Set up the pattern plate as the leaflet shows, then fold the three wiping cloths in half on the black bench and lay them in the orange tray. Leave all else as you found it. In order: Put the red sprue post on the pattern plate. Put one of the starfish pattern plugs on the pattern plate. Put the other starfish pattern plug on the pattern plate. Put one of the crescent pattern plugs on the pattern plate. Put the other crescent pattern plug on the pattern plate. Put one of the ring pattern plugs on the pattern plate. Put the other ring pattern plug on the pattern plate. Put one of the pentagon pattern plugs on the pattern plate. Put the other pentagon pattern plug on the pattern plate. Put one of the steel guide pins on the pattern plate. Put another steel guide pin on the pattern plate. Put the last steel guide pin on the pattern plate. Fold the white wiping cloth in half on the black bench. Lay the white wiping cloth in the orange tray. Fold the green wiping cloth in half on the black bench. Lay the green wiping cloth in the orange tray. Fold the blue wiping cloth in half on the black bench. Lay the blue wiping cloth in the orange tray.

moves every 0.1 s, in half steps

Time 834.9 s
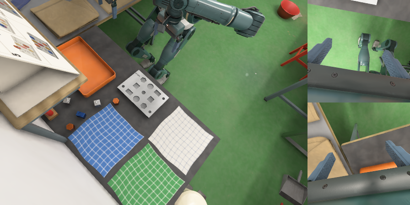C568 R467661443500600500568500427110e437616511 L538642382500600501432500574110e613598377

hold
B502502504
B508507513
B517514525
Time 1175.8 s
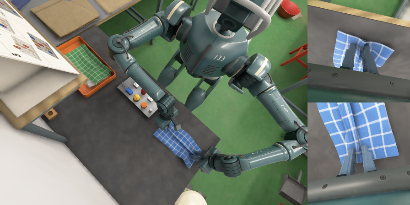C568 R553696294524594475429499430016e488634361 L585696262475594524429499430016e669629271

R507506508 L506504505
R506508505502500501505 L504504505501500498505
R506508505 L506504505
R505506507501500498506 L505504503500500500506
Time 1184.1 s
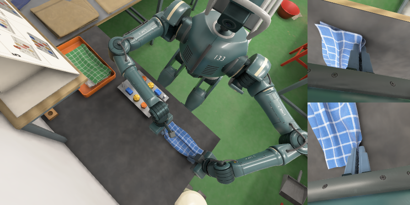C568 R547695288526594478430503429004e489636360 L578696258478594526429503429002e660628268

R502470501 L499468502499498502500
R499464502499498502500 L499464502499498502500
R500462500499498502500 L500462500499500502500
R500458500 L500458500499500502500
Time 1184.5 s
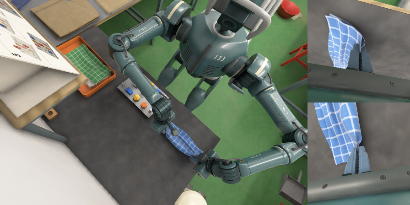C568 R547687288525594477430501428004e488632360 L578687258476594525430501429002e662625269

R499456502497500501500 L497456501499498502500
R498454504 L495452504
R495448504 L495448506e498476504
R495442506 L495444506
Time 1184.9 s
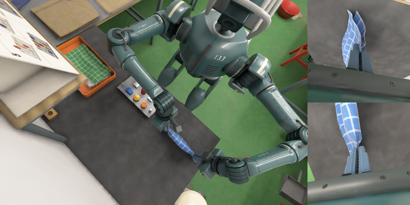C568 R547676289525594476430500428004e488626362 L577676259475594525430501428002e662622270

R492440507 L494440508499500502500
R494440508 L494438508
R494438508 L494438508
R492440507 L492440507
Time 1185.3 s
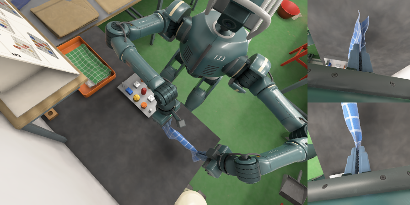C568 R545662291525594476430500428004e487620364 L576662260475594524430500428002e662617270

R492440507 L491440509
R494442508500498500500 L493442510
R494446508 L495446506e488470505
R495460504 L495460504e491478504
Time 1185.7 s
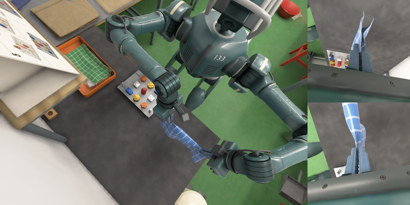C568 R543650292525594476431500428004e488614365 L574650262475594524430500428002e659612271

R496476503 L496476503
L497490501
R500498500 L500498500
hold
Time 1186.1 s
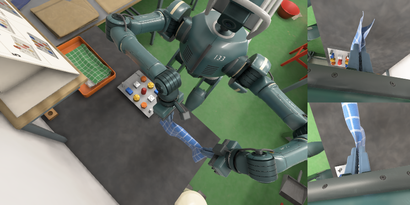C568 R543648292525594476431500428004e488613366 L574648262475594524430500428002e659611271

hold
hold
hold
hold
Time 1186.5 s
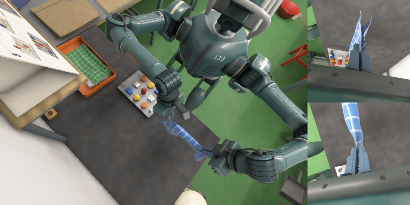C568 R543648292525594476431500428004e488613366 L574648262475594524430500428002e659611271

L500502500
hold
hold
hold
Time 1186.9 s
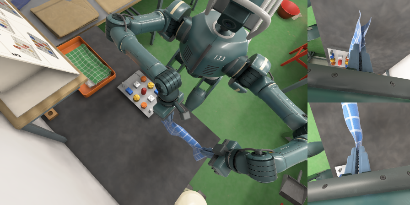C568 R543648292525594476431500428004e488613366 L574648262475594524430500428002e659611271

hold
hold
hold
hold
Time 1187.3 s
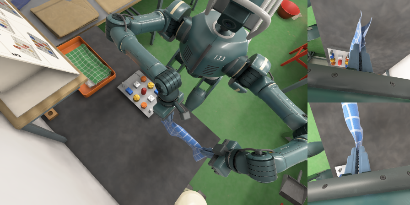C568 R543648292525594476431500428004e488613366 L574648262475594524430500428002e659611271

hold
hold
hold
hold
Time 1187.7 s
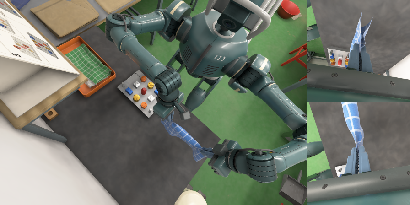C568 R543648292525594476431500428004e488613366 L574648262475594524430500428002e659611271

hold
hold
hold
B500498500
B499494500
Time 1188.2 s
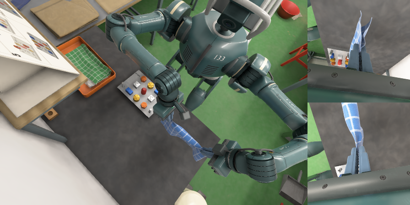C568 R543648293525594477431500428004e488613366 L574648262475594524430500428002e658611271

B499489500
B499485499
B498481499
B498478499
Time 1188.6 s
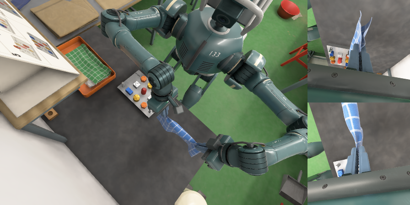C568 R537648298525594476431500428004e483613370 L568648267475594524430500428002e654611276

B498474499
B497471499
B497469499
B497467499
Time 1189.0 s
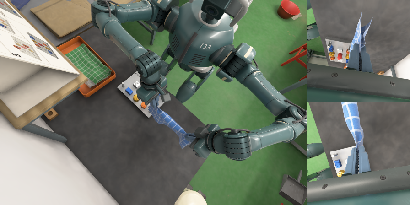C568 R528648307525594476430500428004e474613379 L558648277475594524430500429002e644611284

B497465498
B496463498
B496463499
B497463499
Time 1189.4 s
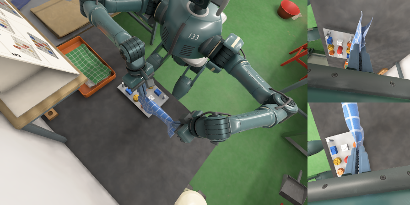C568 R515648319525594476430500429004e462613391 L546648288475594525430500429002e632611295

B497464498
B497465498
B497467499
L500500500 B497469499
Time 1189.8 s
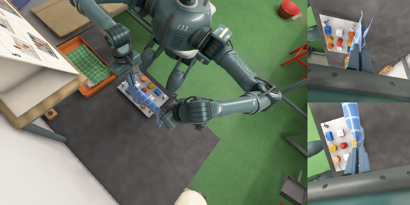C568 R503648330524594476430500429004e450613402 L534648299475594525429500429002e620611306

B497471499
B497474499
B498478499
B498482499
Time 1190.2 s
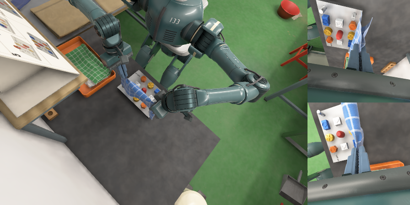C568 R495648338524594476429500429004e442613411 L525648307475594525429500429002e611611314

B499485500
B499489500
B499494500
hold
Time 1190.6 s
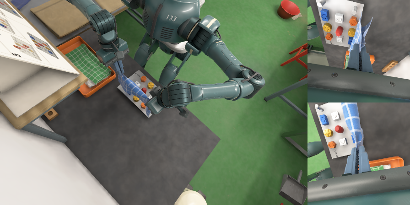C568 R492648340524594476429500429004e438613415 L522648310475594525429500429002e607611317

hold
hold
hold
hold
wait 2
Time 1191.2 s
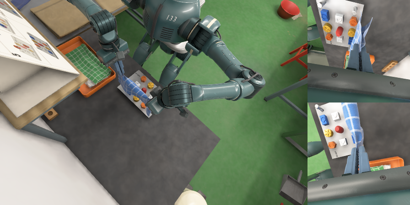C568 R492648340524594476429500429004e439613415 L523648310475594525429500429002e607611317

R491500509 L491500509
R481500519 L481500519
R466502534 L465500534
R453502548 L453502548
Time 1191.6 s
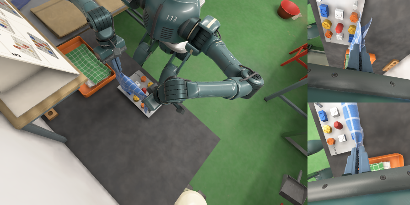C568 R488648344524594476429500429004e435614419 L518648314475594525429500429002e605610317

R443502558 L443502558
R441502562 L440500559e453478500
R441502562 L440500559
R440500559 L440502559
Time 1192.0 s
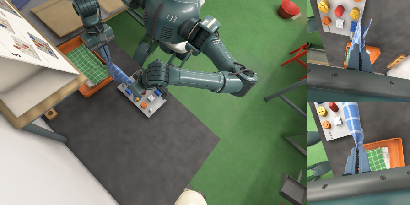C568 R475649358524594476429500429004e427617434 L506649327476594525429500429002e594606317

R440500559 L439502561
R439502561 L439502561
R441504562e486510576 L440500559e440480512
R442502560 L440500559e438480515
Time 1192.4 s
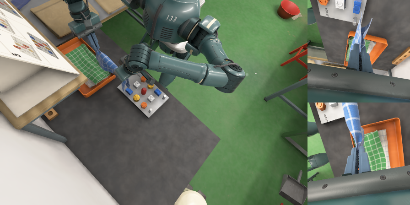C568 R462649371524594476429500429004e422620451 L492649341476594525429501429002e581602318

R440500559 L440500559499500502500e437484517
R439502561 L440502559e436486519
R439504561500502500500 L440502559e434488522
R443504558 L440504559e435492525
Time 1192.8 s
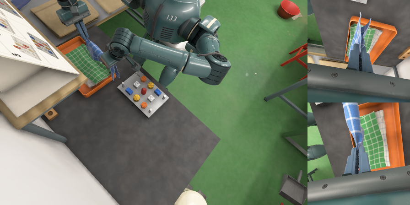C568 R449649385524594475429500430004e421624467 L479650354475594525429500430002e566599323

R447510554 L446512553e440496525
R452518545 L452518545
R461528536 L461528536
R467536528 L467536528
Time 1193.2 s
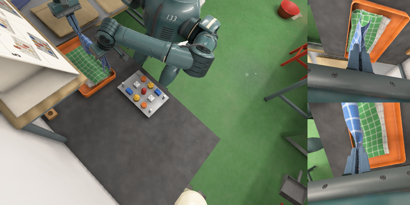C568 R438653395524594475429500430004e423627479 L468654365475594525429500430002e554599328

R473540522 L474538520
R479538519 L478536516
R485528512 L486528511
R490518506 L492518507
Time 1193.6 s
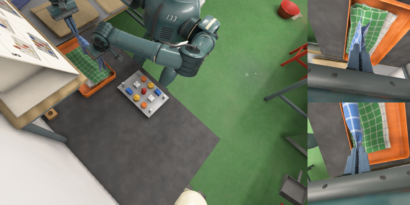C568 R433661399524594475429500430004e424630485 L464661369475594525429500430002e548602329

R496508503 L496508503
R499502502
hold
L500500500
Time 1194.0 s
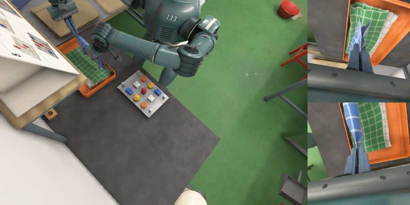C568 R433662400524594476429500430004e425631485 L463662369475594525429500430002e547603329

hold
hold
hold
hold
hold
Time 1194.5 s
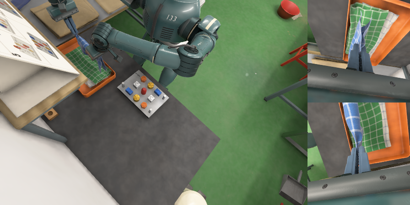C568 R433662400524594476429500430004e425631485 L463662369475594525429500430002e547603329

R498504499 L498504499
R497512496 L497510496
R494522495 L494522495
R490528493 L490528493
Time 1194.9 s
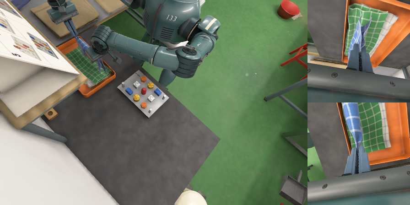C568 R432665399524594476429500430004e424631485 L462666368475594525429500430002e547604329

R488532489502500501500 L488532489501500498500
R486532488503500499500 L487532486
R482530486504500497500 L485532486504500497500
R483530485504502497500 L483530485505500496500
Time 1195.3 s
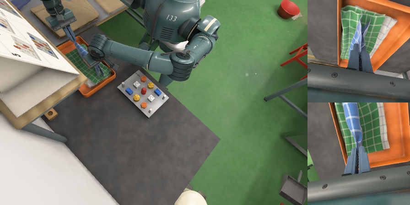C568 R428672396526594478429503430004e423633482 L459673365477594527429503430002e544610329

R484530483504500497500 L482530482505500496500
R481528484505500496500 L482528482504500497500
R481528484505500496500 L484528483505500496500
R483528485505500496500 L484528483505500496500
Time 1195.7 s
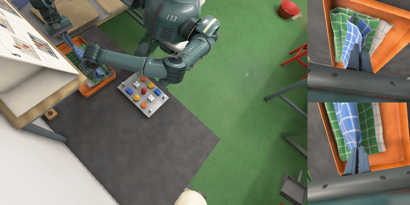C568 R425679392529594481429508430004e422635477 L455679361480593530429508430002e540616330

R484528483 L484528483505500496500
R484526483502500496500 L484526483
R485526486505500496500 L485526486502500496500
R486524488505500496500 L487524486503500495500
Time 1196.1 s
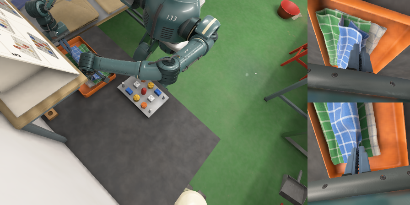C568 R421685388532593484430512430004e421636471 L451685358483593532429512430002e536622331

R486522488504502497500 L489522487505500496500
R489522487 L489520487
R489520490503500499500 L488520489503500499500
R489518490504500497500 L489520490502500496500
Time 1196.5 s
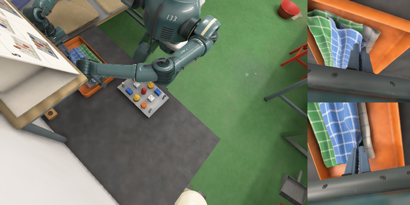C568 R419689386534593486429515431004e420638467 L449690355485593535429515431002e532627334

R489518490502500496500e498502479 L490518488502500496500
R491518491502500496500e498498481 L491518491504500497500
R492512494 L495514493
R496506495 L496508495
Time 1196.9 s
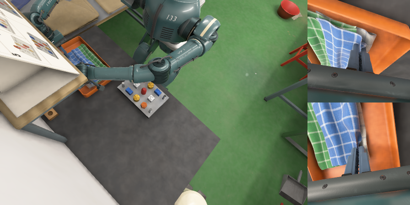C568 R417693384536593487430517431004e420638463 L447693353486592536430517431002e529631336

hold
hold
R500500500
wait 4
L501500498
hold
